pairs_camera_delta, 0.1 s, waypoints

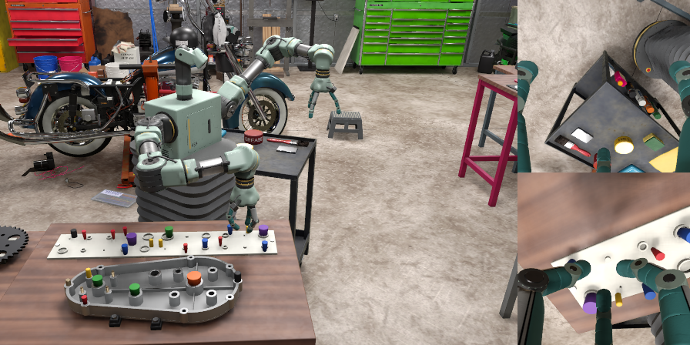R -47 175 1529, -2 91 42, -65 -33 69, 33, tips 0 -25 146, 21 12 147, -21 12 146. L 267 -271 2026, -2 91 42, -56 34 -75, 142, tips 0 82 147, 71 -41 147, -71 -41 147. Base. Camera 1909, 1 -91 -42

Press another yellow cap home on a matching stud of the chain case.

R: position x=+5 y=-21 z=+86 rotation rx=+0.3 ry=-3.0 rz=-1.6 grip=+1 thumb thumb_x=+0 thumb_y=+0 thumb_z=+0 index index_x=-1 index_y=+0 index_z=+0 middle middle_x=+0 middle_y=+0 middle_z=+0 | L: position x=+0 y=+0 z=+0 rotation rx=+0.0 ry=+0.0 rz=-0.1 | base forward=+0 left=+0 turn_left=+0.0
